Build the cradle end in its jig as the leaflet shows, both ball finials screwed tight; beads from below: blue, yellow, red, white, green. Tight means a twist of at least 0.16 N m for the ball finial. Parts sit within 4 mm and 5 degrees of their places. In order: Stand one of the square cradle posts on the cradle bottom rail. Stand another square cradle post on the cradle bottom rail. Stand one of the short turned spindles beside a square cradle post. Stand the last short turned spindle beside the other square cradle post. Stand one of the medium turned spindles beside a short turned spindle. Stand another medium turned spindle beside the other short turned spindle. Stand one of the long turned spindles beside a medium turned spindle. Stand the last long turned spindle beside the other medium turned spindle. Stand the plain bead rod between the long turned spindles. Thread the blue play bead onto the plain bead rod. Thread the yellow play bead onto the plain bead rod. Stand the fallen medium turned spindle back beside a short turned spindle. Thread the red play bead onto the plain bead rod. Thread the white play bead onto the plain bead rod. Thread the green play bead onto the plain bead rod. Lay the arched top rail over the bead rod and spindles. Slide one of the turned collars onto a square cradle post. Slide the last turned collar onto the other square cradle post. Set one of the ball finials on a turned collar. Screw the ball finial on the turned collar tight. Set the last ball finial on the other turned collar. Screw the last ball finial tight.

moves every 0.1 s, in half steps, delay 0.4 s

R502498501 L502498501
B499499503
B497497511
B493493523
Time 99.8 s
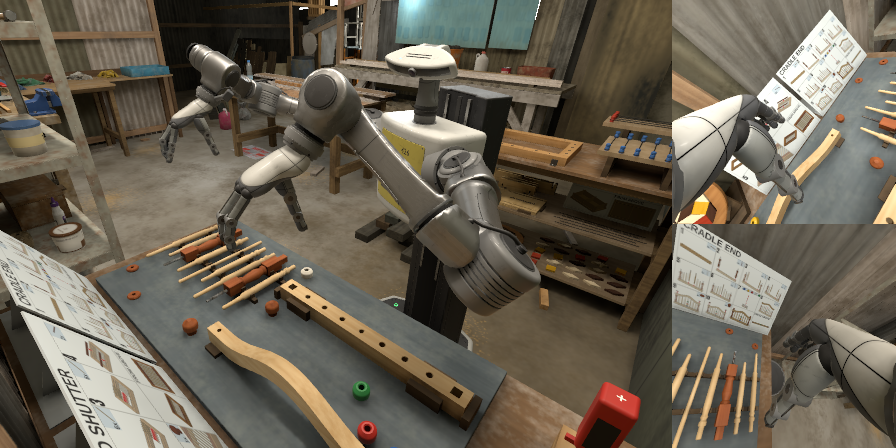C530 R406583489500600500409500459104t509490633i525612635m507613635r489613631e442563580 L475578381500600500591500541104t509510633i525388635m506387635r489387631e562580358

B490489534
B487486544
B485483553
B483481561
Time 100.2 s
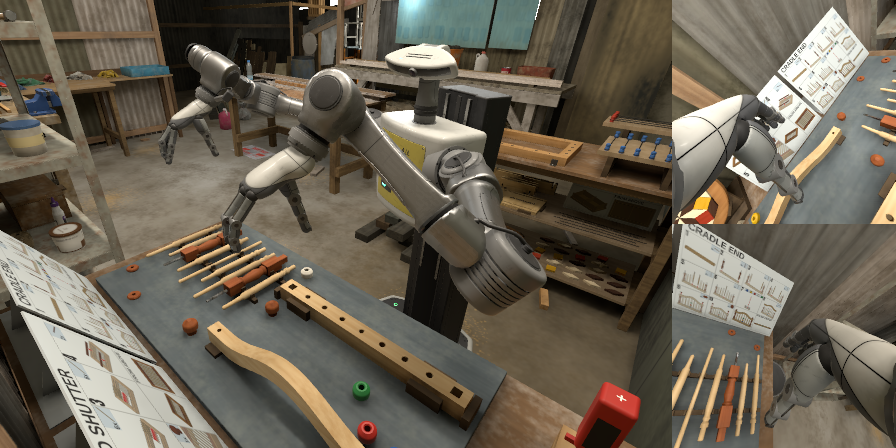C530 R407583484500600500410500456104t509490633i525612635m507613635r489613631e440563577 L480579379500600500590499544104t509510633i525388635m506387635r489387631e568580359

B482479567
B480477572
B479476576
R501498506 B479475577
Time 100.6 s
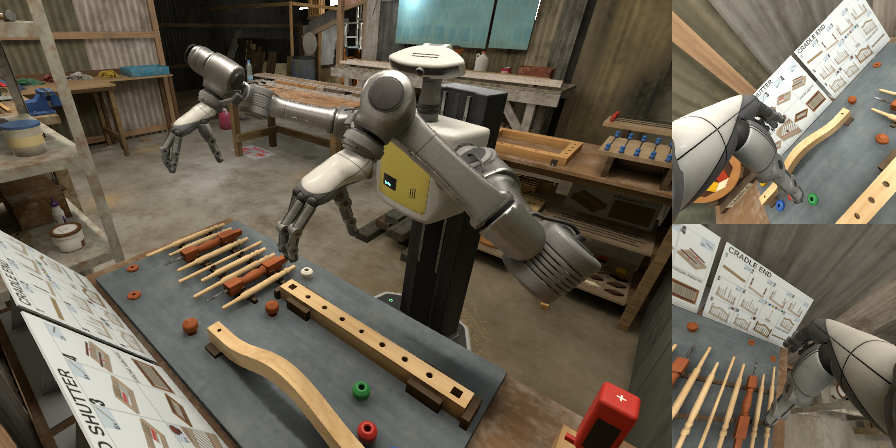C530 R417583467500600500418500442104t509490633i525612635m507613635r489613631e435563564 L505578375500600500582500558104t509510633i525388635m506387635r489387631e595580369

B479475577
B480476575
B481478572
B482480565
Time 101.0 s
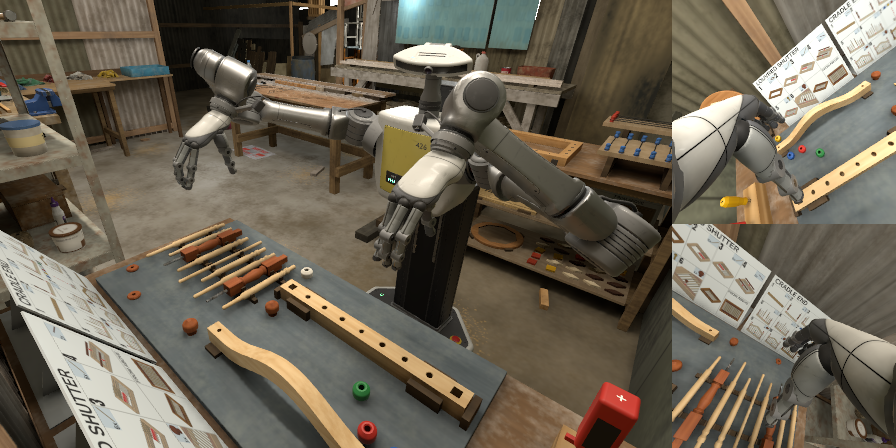C530 R435583445500600500434500425104t509490633i525612635m507613635r489613631e430563543 L542578375500600500566500575104t509510633i525388635m506387635r489387631e631580390

B483482558
B486484551
B488487542
B491490531
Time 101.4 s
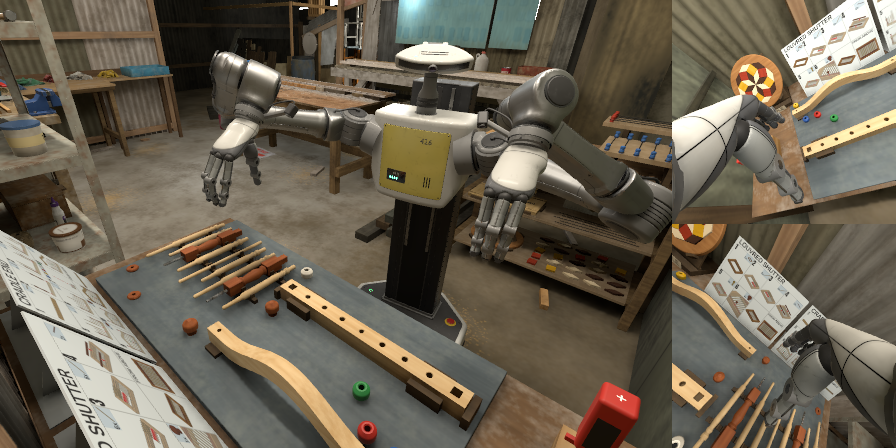C530 R457583428500600500451500413104t509490633i525612635m507613635r489613631e431563523 L577578384500600500549500587104t509510633i525388635m506387635r489387631e660580417

B494494519
B498498508
hold
hold
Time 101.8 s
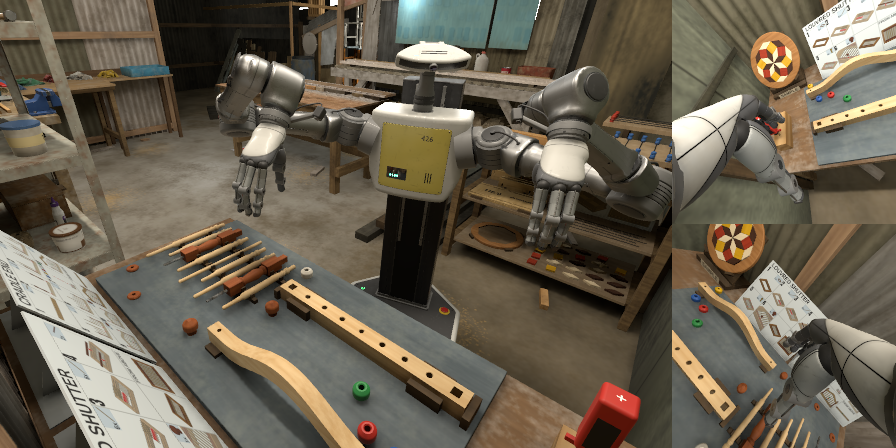C530 R471583421500600500463500407104t509490633i525612635m507613635r489613631e433563511 L596578392500600500537500593104t509510633i525388635m506387635r489387631e675580436

hold
hold
hold
Rr500499500
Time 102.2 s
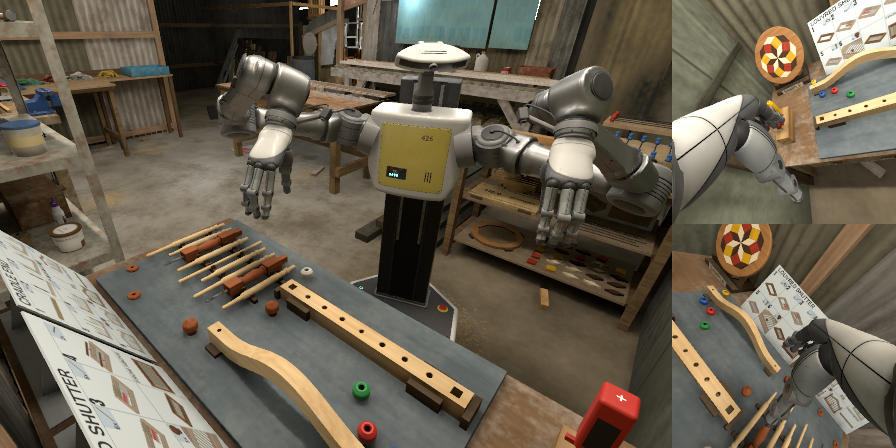C530 R473583420500600500465500406104t509490633i525612635m507613635r489613631e434563510 L598579393500600500535500594104t509510633i525388635m506387635r489387631e676580438

Rr499481501
Rr499449488
Ri501500500r500435456
Rr501455447
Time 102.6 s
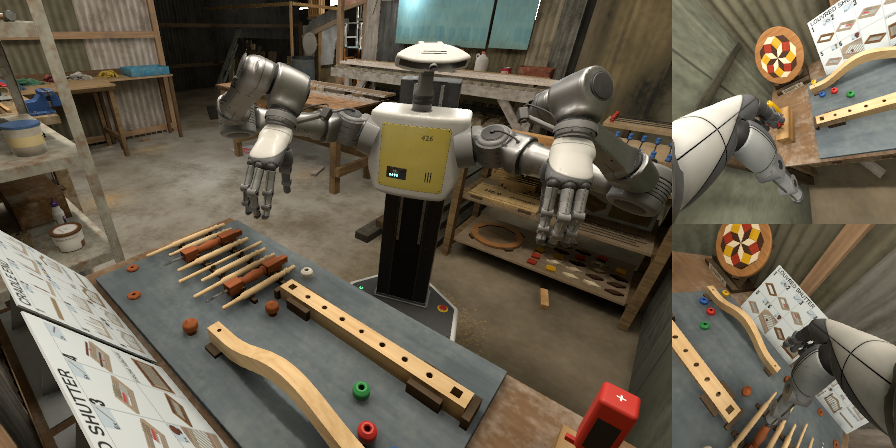C530 R473583420500600500465500406104t509490633i525612635m507613635r489613631e434563510 L598578393500600500535500594104t509510633i525388635m506387635r489387631e676580438

Rr502484460
hold
Rr501499493
Rt500503501i500498501m500499500r500501495 L498498503
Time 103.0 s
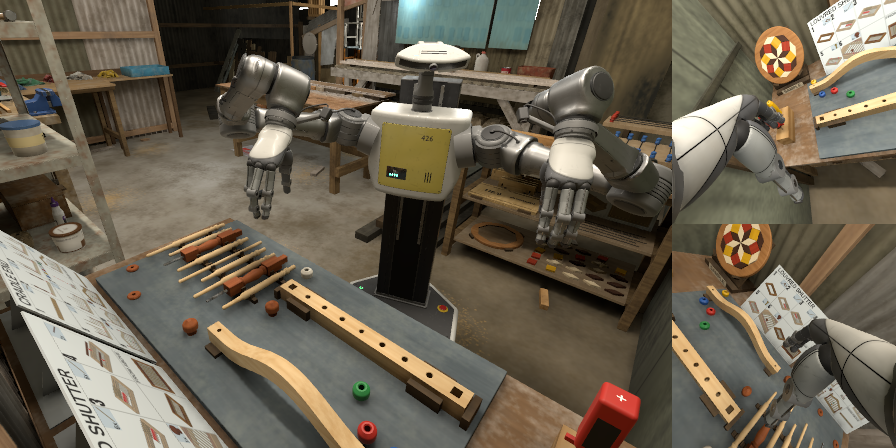C530 R473583420500600500465500406104t509490633i526612635m507613635r488544591e434563510 L598578393500600500535500594104t509510633i525388635m506387635r489387631e676580438

R494504513502504497500t501507501i500495501m500495500 L490498508500504504500e505496503
R489508526504510490500t501509500i500491500m500492500 L479498515500508507500e510488506
R480516551506518483500t502510500i500492499m500490500 L458502530502516515500e505500503
R476524577511528474500t502509500m500490500 L436508545504526524500
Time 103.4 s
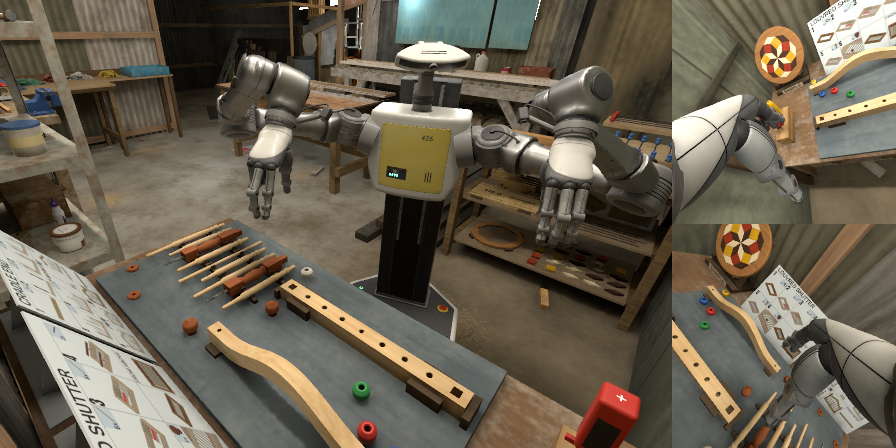C530 R473583420500600500465500406104t509490633i526612635m507612635r490542573e434563510 L598578393500600500535500594104t509510633i525388635m506387635r489387631e676580438

R479528593517536466500t502510500i500495499m500489500 L424522561510532532500
R490526602520540461500t502510500i500493500m500489500 L423536570517536537500
R506518600523542460500t502510500i500490500m500489500 L432554575525536539500
R519510594525542459500t502510500i500489500m500489500 L444566578533536542500
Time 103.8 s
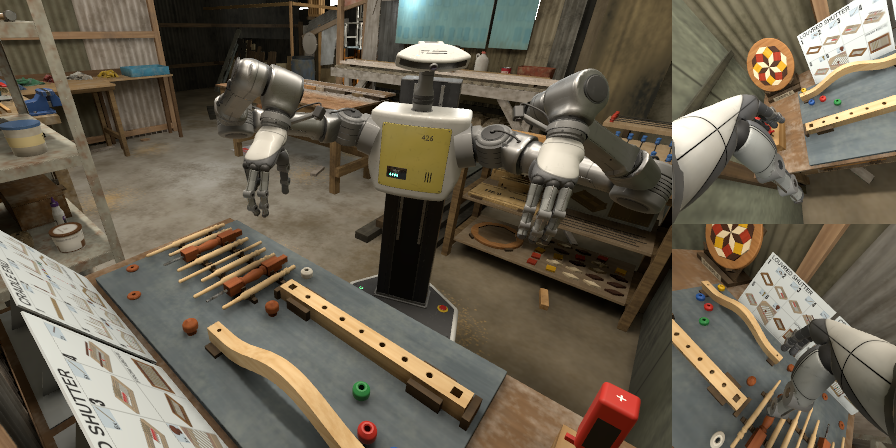C530 R470587431513599504453510413082t511503634i526601635m506601635r489544571e429565518 L588580399489599503547503588104t509510633i525388635m506387635r489387631e677580439

R531502583527542458500t502510500i500489500m500489500 L461576577537532542500
R538494576528542459500t501509500i500489500m500490500 L473582577541528540500e504630543
R544488565530540460500t500502500i500495500m500495500 L484584575544526539500
R548482556532540461500t500502500i500495500m500497500 L492586573547522539500
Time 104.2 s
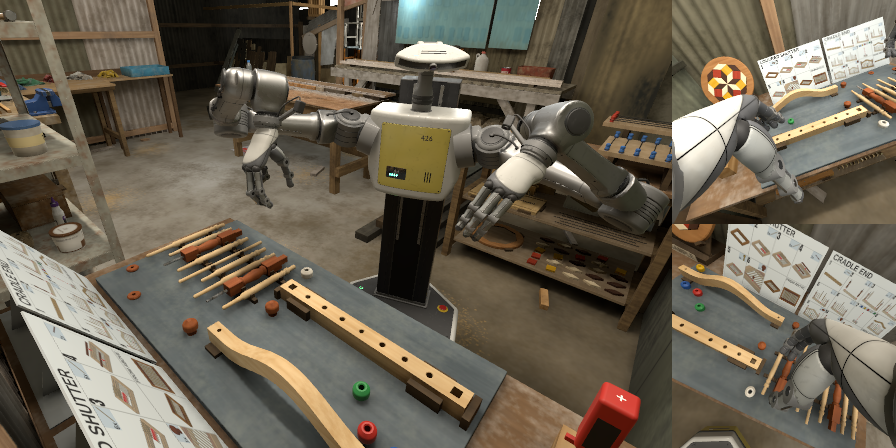C530 R472591452544589510436539434057t513515634i526590635m506587635r489544571e423569532 L572590416466590525567505574104t509510633i525388635m506387635r489387631e678598441

R548476544533542462500t499500500i500499500 L503586570548516540500
R549470535535540463500t501512498i499494499m500493498r500500498 L510584570548512540500
R550468526537540464500t500501500i500498500m500499500r500499500 L516582569548508540500
R546466517536542466500t500506499i500497500m500497499r499500500 L520578567548506540500
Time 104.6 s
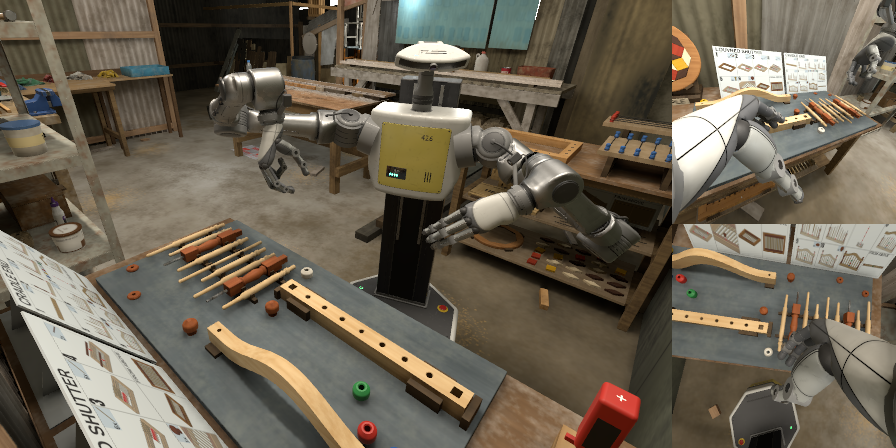C530 R482588466571570508436569467041t514522634i526580635m506578635r489544571e421570538 L567608434451564559579505561104t509510633i525388635m506387635r489387631e680625453

R542464508536542468500t499496501i501501501m500503501r500500501 L522576566547502539500
R539464501540542471500 L525572563548496537500e474590651
R535468493540542473500i500501500 L527570562548492537500e458582665
R529472488541542476500t500499500 L530570561548488537500e455562670
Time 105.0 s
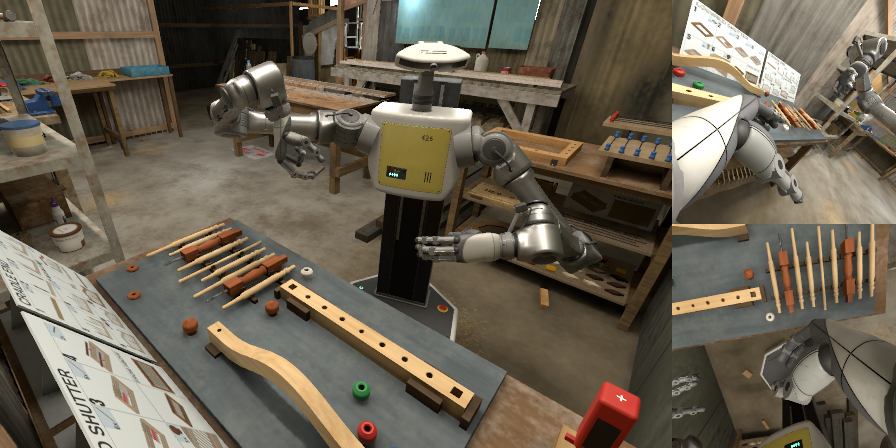C530 R493581471588548497452588506032t515527634i525576635m506574635r489543571e421571538 L570624449442521578581508558104t509510633i525388635m506387635r489387631e680651479

R525476483542542479500 L531570560546484536500
R521480478541542481500 L530572557547482534500
R515486472541544483500e505492489 L532576555549480531500
R510490469543544484500 L530578554550478526500
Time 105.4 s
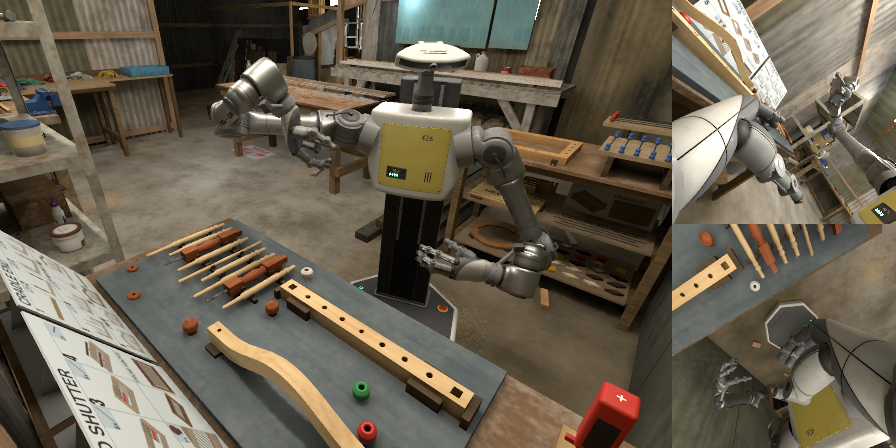C530 R500574469592533479478587544036t514525634i526577635m506576635r489543571e422571534 L576638463437475573574508567104t509510633i525388635m506387635r489387631e673668516

R507494467543544487500 L528588553550476522500
R502502463542544489500 L524596553552478518500e466472606
R497508463541546490500 L515606552554484512500e478472581
R493514462542546493500 L508612547553490505500
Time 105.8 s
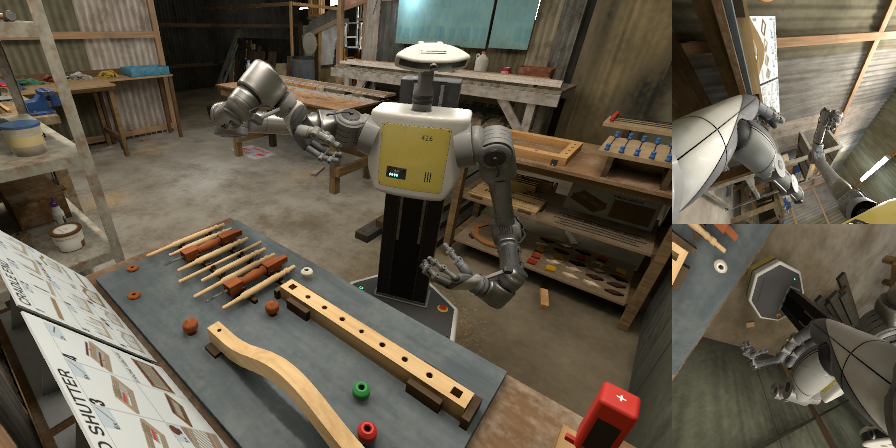C530 R504570462586532460509569572036t514525634i526577635m506576635r489543571e423569531 L583653473437437546561497579104t509510633i525388635m506387635r489387631e663670550

R487518464542546493500 L503604540546496498500
R485524464542546493500 L500590533536502495500
R479530466541546495500 L498564522525504494500
R476534466541546495500 L499538513515504495500
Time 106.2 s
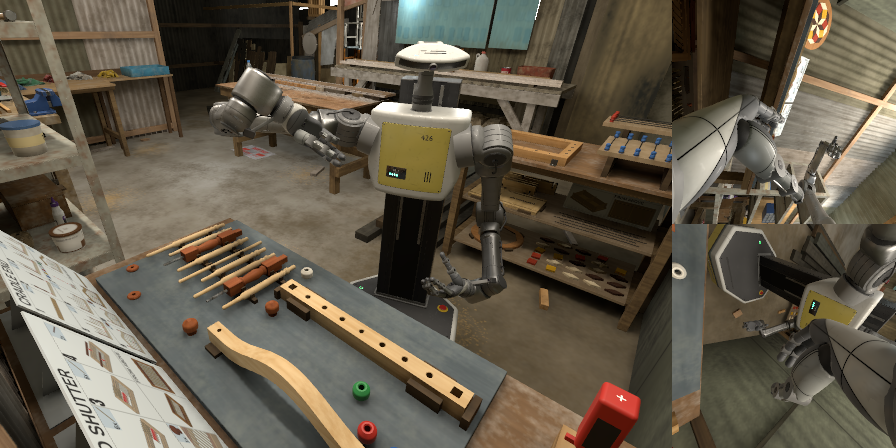C530 R502573453572542445540541582036t514525634i526577635m506576635r489543571e424568529 L586675483440420507551469580104t509510633i525388635m506387635r489387631e656664570

R472538469541546495500 L500518507508502495500
R469542471543548496500
R462546474540548497500
R460552477540548497500
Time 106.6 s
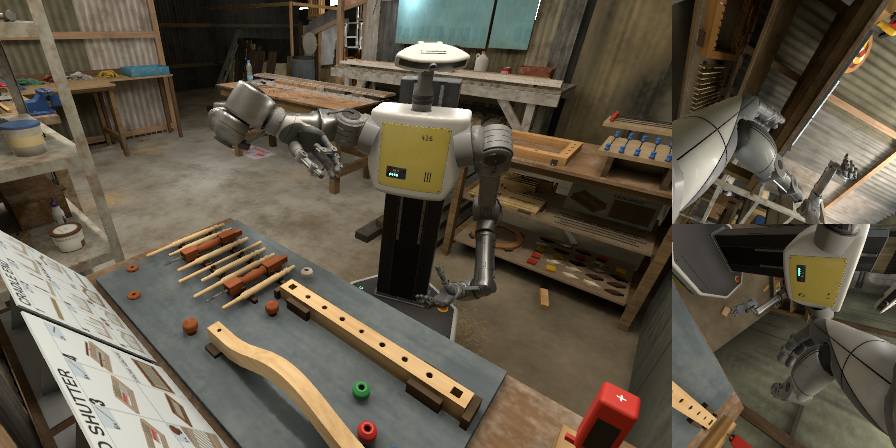C530 R497580445553559439569512572036t514525634i526577635m506576635r489543571e424568530 L586690487438422491550451571104t509510633i525388635m506387635r489387631e656663573

R458556481538548496500
R454558483538550496500
R448562489538550496500
R446566492537550497500
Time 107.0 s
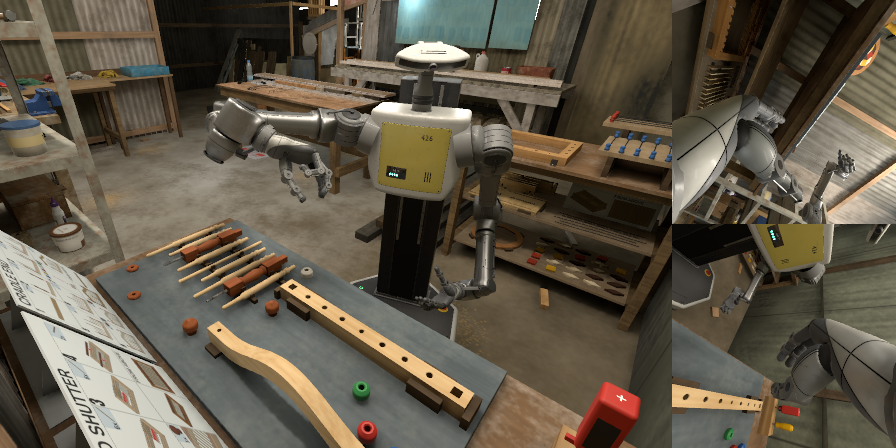C530 R487592439534576445590491543036t514525634i526577635m506576635r489543571e423568531 L586691488437423490550450571104t509510633i525388635m506387635r489387631e656662573

R444570498535550496500e494498520
R442572502535550496500
R439574507534552495500
R438578513533552497500
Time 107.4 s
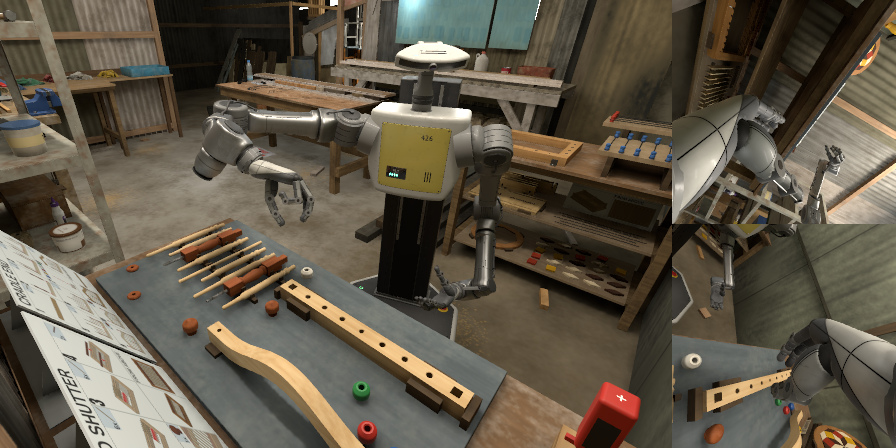C530 R475607436519590460598480501036t514525634i526577635m506576635r489543571e422569534 L586691488437423490550450571104t509510633i525388635m506387635r489387631e656662573

R440574517530548497500
R449564518525542497500
R463546514517530499500
R476526511509518501500
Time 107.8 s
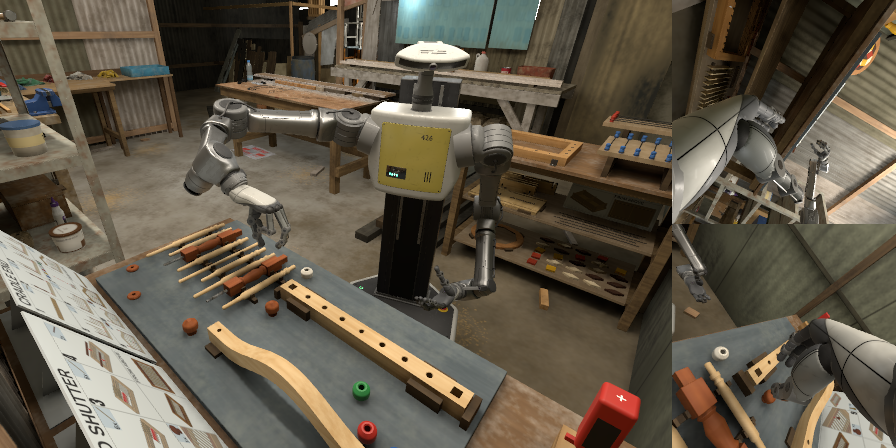C530 R461624438511597480589482459036t514525634i526577635m506576635r489543571e421570539 L586691488437423490550450571104t509510633i525388635m506387635r489387631e656662573

R491510506504510500500
R501502503
hold
hold
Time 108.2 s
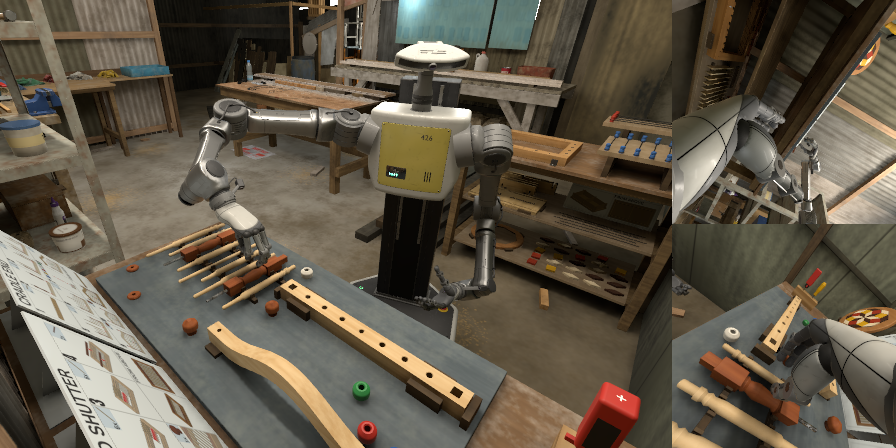C530 R452635441509599492576488436036t514525634i526577635m506576635r489543571e420571542 L586691488437423490550450571104t509510633i525388635m506387635r489387631e656662573

hold
hold
R504494500 L503498502
R506494501
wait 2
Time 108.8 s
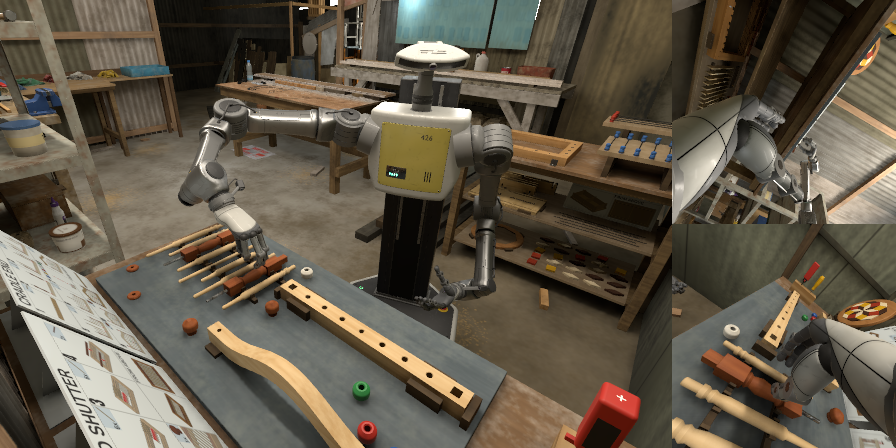C530 R451636442509599493575488435036t514525634i526577635m506576635r489543571e420571542 L586691488437423490550450571104t509510633i525388635m506387635r489387631e656662573

hold
R500508504
R497520508
R495534511500502500500
R497544512
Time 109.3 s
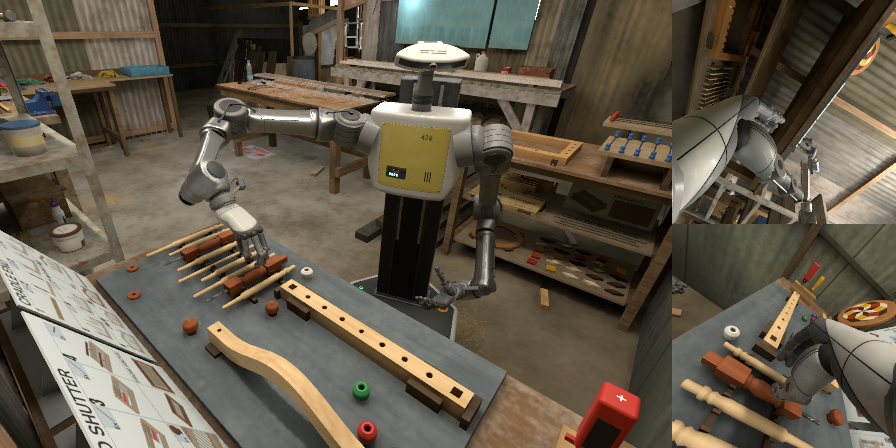C530 R452635442509599492575488435036t514525634i526577635m506576635r489543571e420571542 L586691488437423490550450571104t509510633i525388635m506387635r489387631e656662573

R498544511
R500536504497500501500
R501524503
R502516501
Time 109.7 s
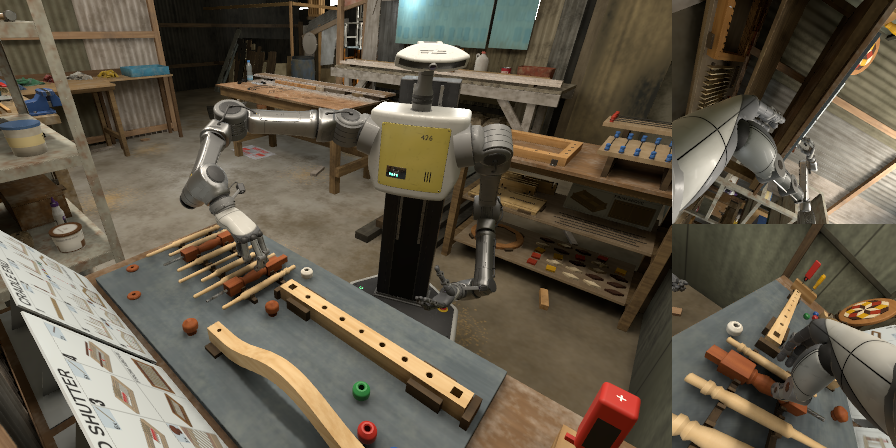C530 R451641443509599493575488435036t514525634i526577635m506576635r489543571e419574543 L586691488437423490550450571104t509510633i525388635m506387635r489387631e656662573

hold
R502500501
Rt500501500i500499500m500498500
Rt501505500i500495500m500495500
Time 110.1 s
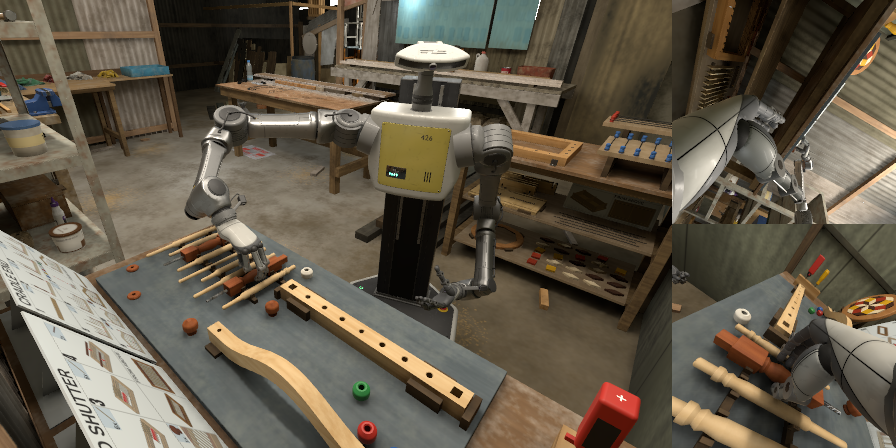C530 R450649444509599491575487435036t514525634i526577635m506576635r489543571e419578543 L586691488437423490550450571104t509510633i525388635m506387635r489387631e656662573

hold
Rt501504500i500495500m500495500
Rt501503500i500495500m500495500
Rt500501500i500495500m500495500
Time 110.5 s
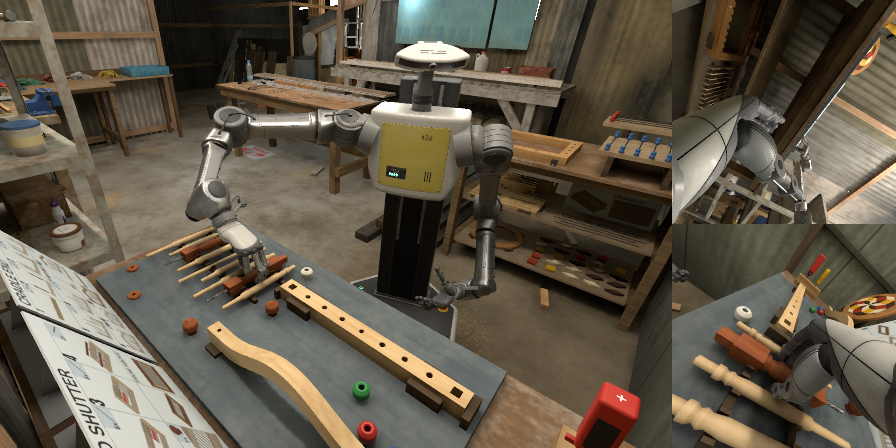C530 R450650444509599491575488435034t514526634i526576635m506575635r489543571e419578543 L586691488437423490550450571104t509510633i525388635m506387635r489387631e656662573

Rt500505499i500498499m500498499
Rt501517495i499494497m500493496r500500498
Rt503528490i498488496m500488494r500500497
Rt503530489i498486496m500486494r500500497
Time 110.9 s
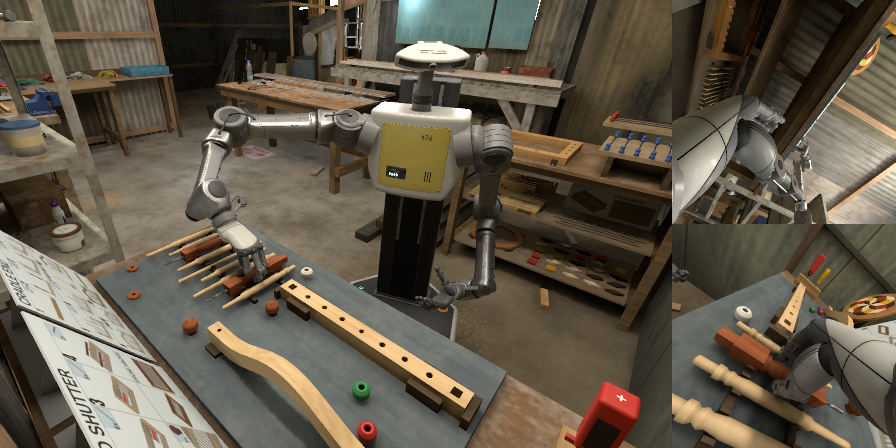C530 R450649444509599491575488435025t515529634i526570636m506570636r489543571e419578543 L586691488437423490550450571104t509510633i525388635m506387635r489387631e656662573

Rt503529489r500500497e501492498
Rt503528489i498485495m499485494r500500497e503476492
Rt503528489r500500497e505462489
Rt503528490r500500497e506460487
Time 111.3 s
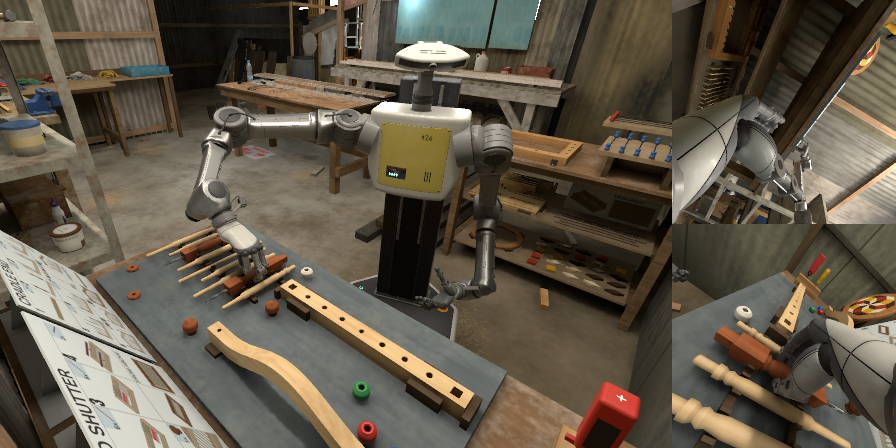C530 R450650444509599491575488435021t516532633i526570635m507569635r489543569e419578543 L586691488437423490550450571104t509510633i525388635m506387635r489387631e656662573

Rt503528489r500501497e508462484
Rt503528489r500501497e509460482
Rt503528489e510462480
Rt503528489r500501498e511462483
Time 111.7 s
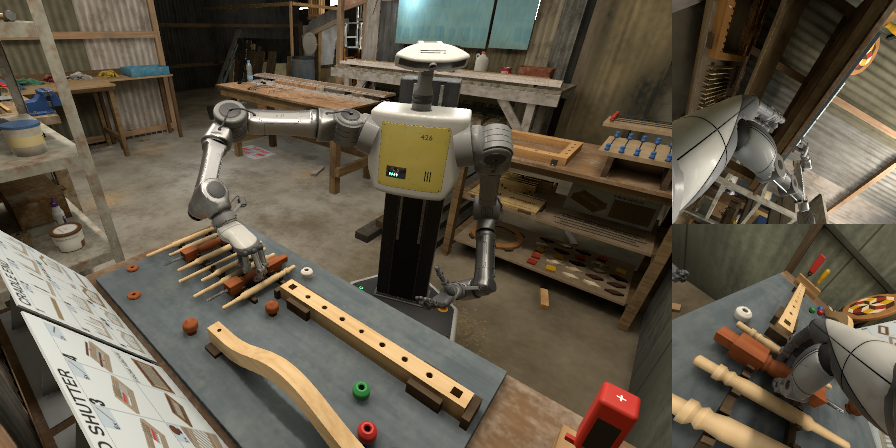C530 R450650444509599491575487435021t516532633i526569635m507569635r489544565e420571541 L586691488437423490550450571104t509510633i525388635m506387635r489387631e656662573

Rt503528489e512464481
R503496502t503528489r500501499e512468481
R503490502t503528489r499502499e507478493
R503482499t503528489e502492501
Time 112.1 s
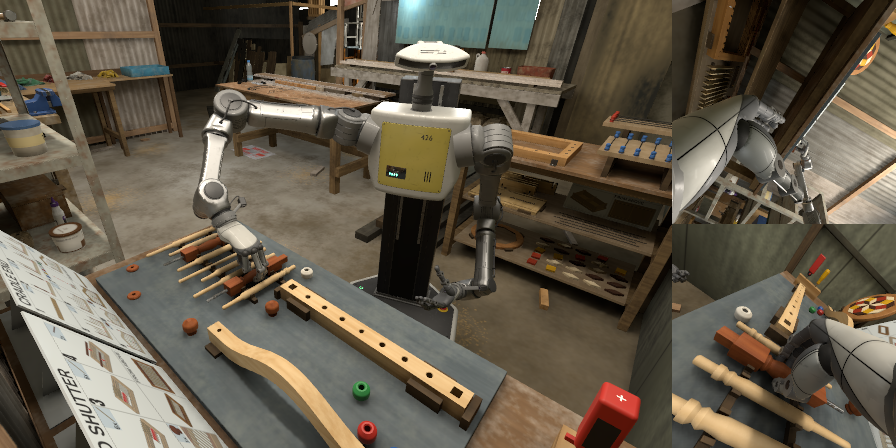C530 R450650444509599491575487435021t516532633i526569635m507569635r489545562e422562538 L586691488437423490550450571104t509510633i525388635m506387635r489387631e656662573

R503470499t503528489e500492507
R504462498t503528489e502486508
R513462491499502502500t503528489e503484502
R521468482498504503500t503528489
